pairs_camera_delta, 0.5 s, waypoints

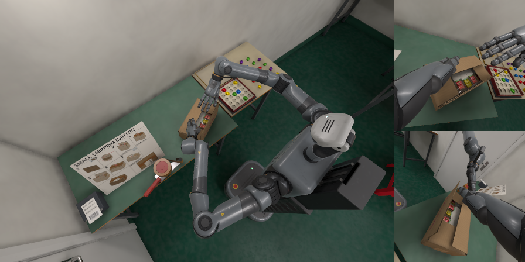R 97 -192 1121, 0 41 91, -53 77 -34, 29, tips 59 103 74, 33 143 97, 6 153 102, -22 144 97. L 33 -11 1094, 71 -14 69, 66 47 -58, 28, tips 58 -103 74, 33 -142 96, 6 -153 102, -22 -144 97. Base. Camera 1968, -2 -40 -92

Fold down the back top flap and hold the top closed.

R: position x=+18 y=+26 z=+9 rotation rx=-4.7 ry=-0.1 rz=+18.9 grip=-1 thumb thumb_x=-1 thumb_y=+0 thumb_z=+0 index index_x=+0 index_y=+1 index_z=-1 middle middle_x=+0 middle_y=+0 middle_z=+0 ring ring_x=+0 ring_y=-1 ring_z=+1 | L: position x=+3 y=+3 z=+3 rotation rx=-0.7 ry=+1.3 rz=-0.6 grip=+1 index index_x=+0 index_y=+0 index_z=+0 middle middle_x=+0 middle_y=+0 middle_z=+0 ring ring_x=+1 ring_y=+6 ring_z=+7 | base forward=+0 left=+0 turn_left=+0.0
